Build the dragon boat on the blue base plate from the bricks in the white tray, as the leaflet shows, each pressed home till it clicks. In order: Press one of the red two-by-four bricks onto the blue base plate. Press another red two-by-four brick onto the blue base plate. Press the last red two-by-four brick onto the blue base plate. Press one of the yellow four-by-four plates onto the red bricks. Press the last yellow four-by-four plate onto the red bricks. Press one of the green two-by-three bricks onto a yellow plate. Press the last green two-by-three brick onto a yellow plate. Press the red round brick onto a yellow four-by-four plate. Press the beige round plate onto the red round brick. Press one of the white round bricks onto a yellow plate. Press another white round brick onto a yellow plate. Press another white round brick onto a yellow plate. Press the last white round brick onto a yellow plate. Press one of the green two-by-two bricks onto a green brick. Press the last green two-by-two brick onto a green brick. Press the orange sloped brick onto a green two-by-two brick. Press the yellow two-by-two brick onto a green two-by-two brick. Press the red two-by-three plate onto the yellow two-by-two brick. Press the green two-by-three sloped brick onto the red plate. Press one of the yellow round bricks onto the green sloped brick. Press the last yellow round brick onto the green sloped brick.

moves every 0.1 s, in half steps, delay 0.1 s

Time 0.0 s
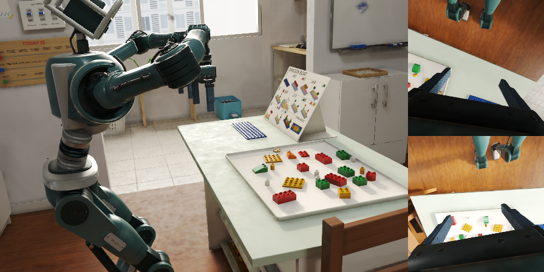C518 R493571540500600500461500592110e484528467 L473579626499600500461499592110e422527680

hold
R500504500 L500504500
R500516500e500516500 L500516500e500516500
R500532500e500532500 L500532500e500532500
R500546500e500544500 L500546500e500544500
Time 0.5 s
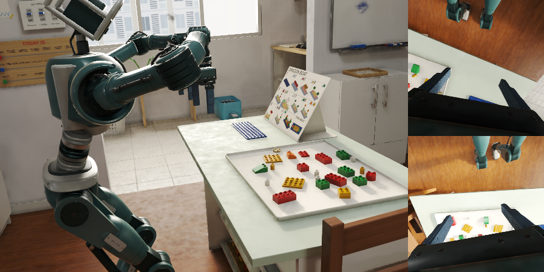C518 R493575540500600500461500592110e484531466 L473582625499600500461499592110e423530680

R500554500e502548499 L500554500e501548502
R500546500e500544500 L500548500e501544502
R500542500e500540500 L500542500e500542500
R500540500e500540500 L500538500e500540500
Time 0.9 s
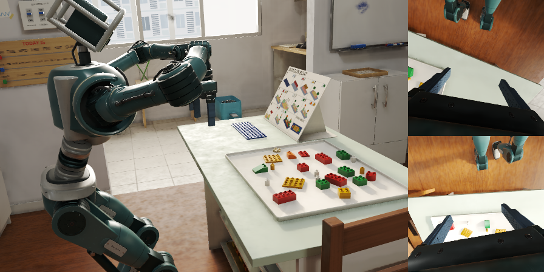C518 R493583540500600501461499592110e484539466 L473592626499600500461499592110e423538680

R500540500e500540500 L500538500e500540500
R500538500e500540500 L500540500e500540500
R500538500e500540500 L500538500e500540500
R500536500e500538500 L500536500e500538500
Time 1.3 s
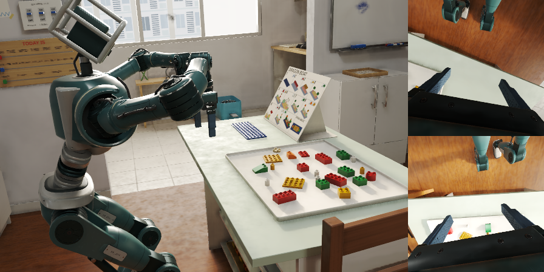C518 R493593540500600501461499592110e484549466 L473601625499600500461499592110e423548680

R500534500e498536501 L500532500e499534498
R500522500e498530501 L500524500e499528498
R500508500
L500500500
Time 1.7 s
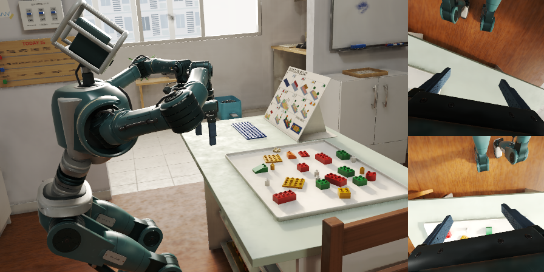C518 R493598540500600501461499592110e484555467 L473606625499600500461499592110e422554680

hold
hold
hold
L501492513500490500500
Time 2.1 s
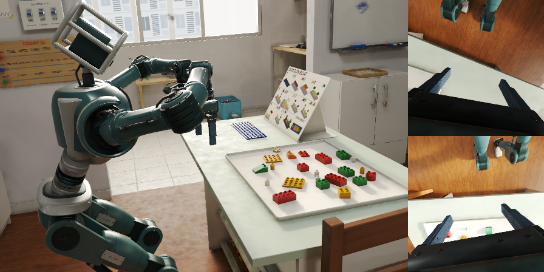C518 R493598540500600500461500592110e484555467 L473606625499600500461499592110e422554680

L503484531500480500500
L504486552500466500500
L505494565500454500500
L506504578500446500500
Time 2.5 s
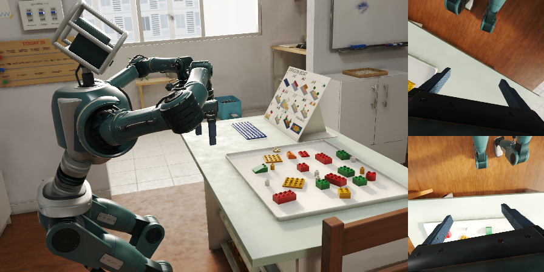C518 R493598540500600501461499592110e484555467 L474603635499600500441499580110e417554683

L506510583500444500500
L507518587500440500500
L507524587500440500500
L507530587502440499500e470514516
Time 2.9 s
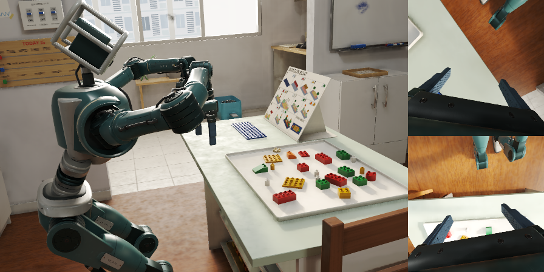C518 R493598540500600501461499592110e484555467 L475607653499600500413499549110e410557688

L507536587502442499500e475514513
L506546583500444500500e477516512
L504554572500450500500
L505558553502464499500
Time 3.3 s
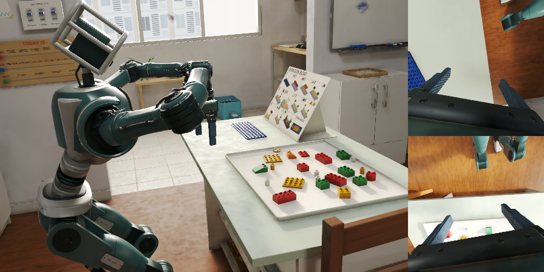C518 R493598540500600501461499592110e484555467 L477615669499600500401499514110e406560690

L502552529502480499500
L500532512
L500510504500498500500
hold
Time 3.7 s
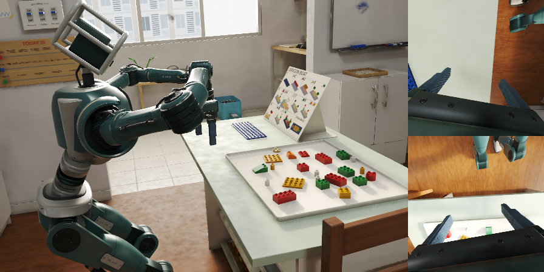C518 R493598540500600501461499592110e484555467 L477623674499600500400499500110e404564692

hold
hold
B501500496
B502499488
B503498479
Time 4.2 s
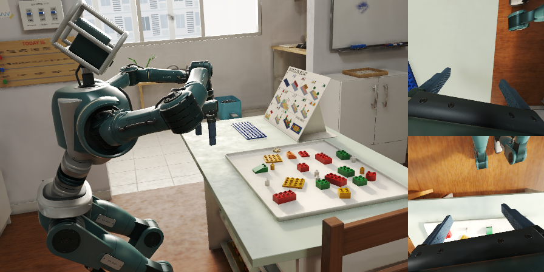C518 R493598539500600500462500592110e484555466 L478623674499600500400499501110e405564691

B504497470
B506497462
B507496454
L500502500 B508495446
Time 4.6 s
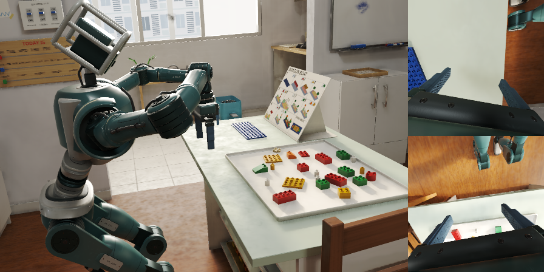C518 R493598529500600501470500596110e477555459 L490623665499600500401499511110e417564690

B509495439
B510495434
B510494428
B511493424
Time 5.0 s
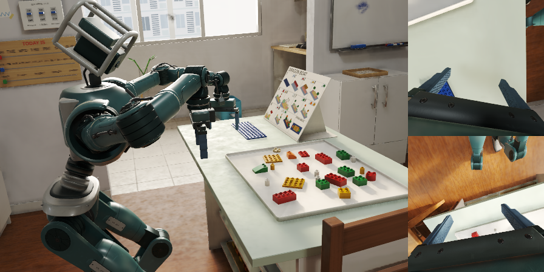C518 R489598508500600500491500600110e458555441 L515623641499600500405499531110e451564680

B511492420
B512492418
B512492415
B512493415
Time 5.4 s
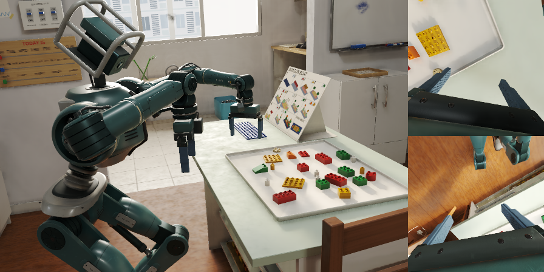C518 R479598485500600501515499599110e433555428 L536623608499600501415499553110e483564661

B512493414
B512493416
B512492418
B512492421
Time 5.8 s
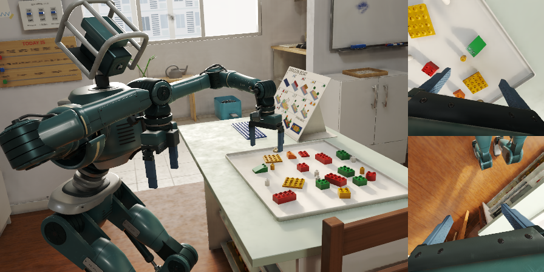C518 R466598467500600500536499593110e412555422 L548623575499600501429499570110e505564641

B511493426
B510494430
B509495435
B508495441
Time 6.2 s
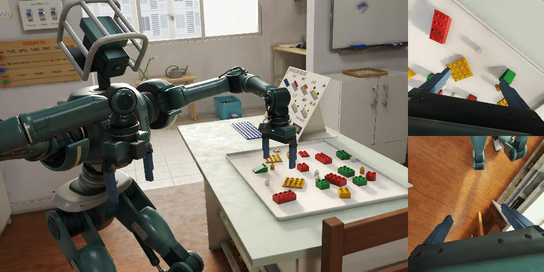C518 R447598451501600500557499582110e380555420 L552623536500600501447499585110e528564607

B508496448
B507496455
L500500500 B506497464
B504498472
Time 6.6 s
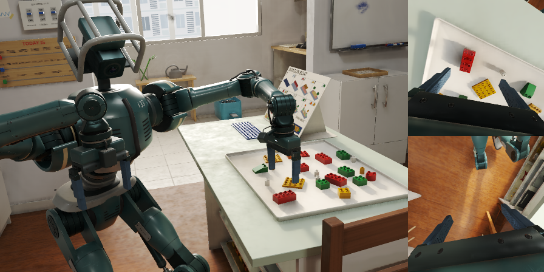C518 R436598444500600500567499574110e367555421 L551623516500600501458499591110e535564591

B503499481
B501499489
hold
hold
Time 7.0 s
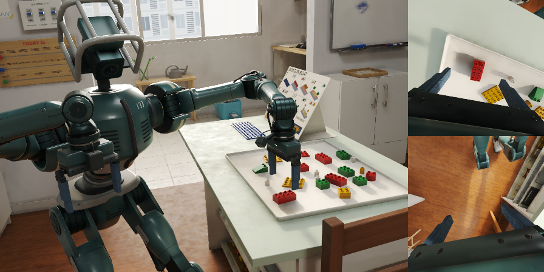C518 R431598442501600500571499571110e360555423 L550623508500600501463499593110e538564581

hold
hold
hold
L503516505500500500460
L506530510500498500460
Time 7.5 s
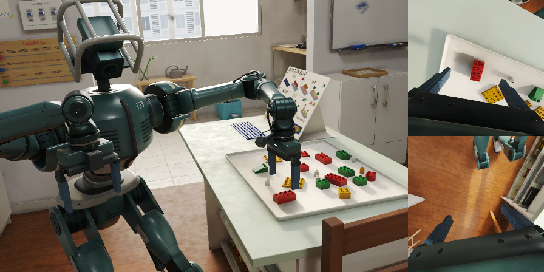C518 R431598442500600500570499571110e360555423 L550623508500600501463499593110e538564582

L505536509500498500460
L502530503500500500460
L501518502500500500460
L501508502500500500460
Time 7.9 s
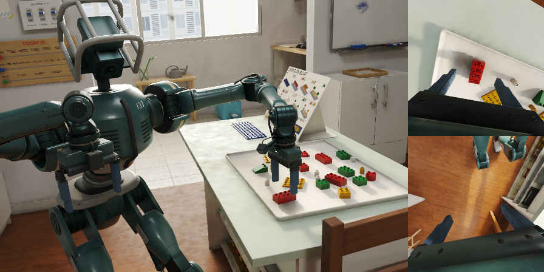C518 R431598442500600500570499571110e360555423 L551630509500600501462499592083e539567583

L500500500500500500466
hold
hold
L500500500
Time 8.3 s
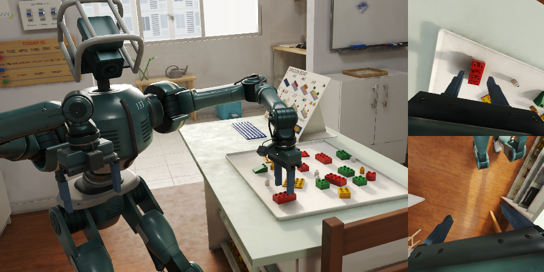C518 R431598442500600500570499571110e360555423 L551630510500600501462499592047e539567583

L500504500
L500514500
L501522502
L501528502
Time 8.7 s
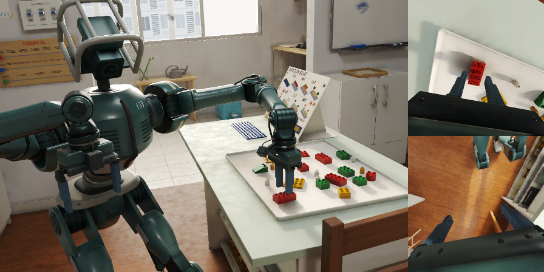C518 R431598442500600500570499571110e360555423 L551632510500600501462499592040e539568583

L500528500
L500524500
L500514500
hold
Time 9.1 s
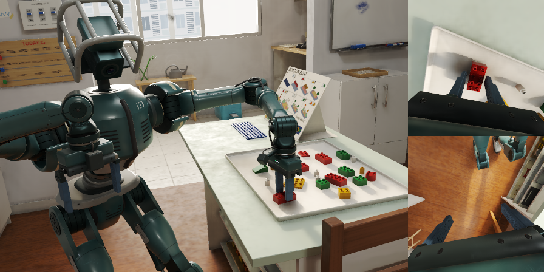C518 R431598442500600500570499571110e360555423 L551637510500600501462499592040e539570582

L500502500
L500500500500500500460
hold
hold
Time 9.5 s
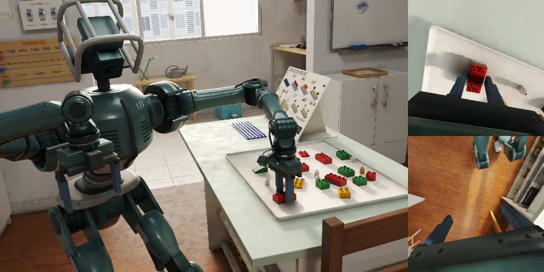C518 R431598442500600500570499571110e360555423 L551638510500600501462499592035e539570582

hold
hold
hold
L499482510500498500500
L498464527500494500500
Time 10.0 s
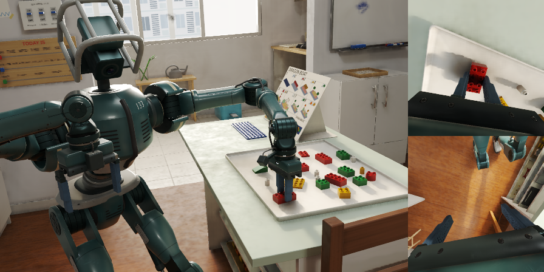C518 R431598442500600500570499571110e360555423 L551638510500600501462499592030e539570582

L494462562498486501500
L491472597500480500500
L490480621500476500500
L489484628501474502500
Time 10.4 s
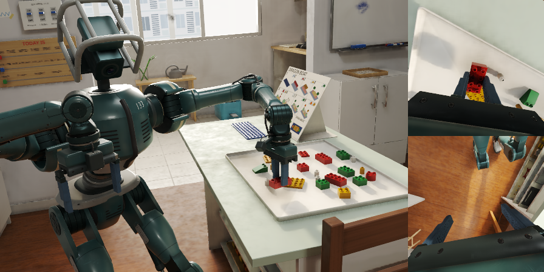C518 R431598442500600500570499571110e360555423 L549630529500600500450500587030e535569602

L490486633501472502500
L488488634501472502500
L487490637501472502500
L489492636503472501500
